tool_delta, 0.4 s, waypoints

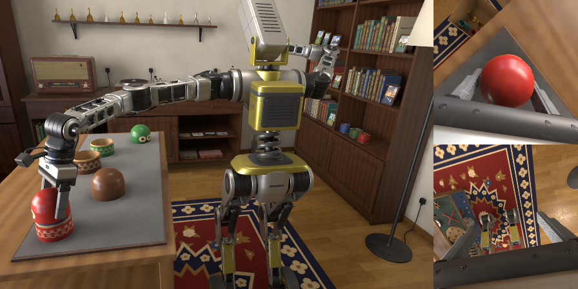R 263 267 1513, 0 100 0, 98 0 19, 110. L -406 429 633, -18 96 -20, -75 0 66, 83. Camera 519, 1 36 93, 100 -3 0

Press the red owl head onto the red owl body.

R500500500 L493500522500500500488
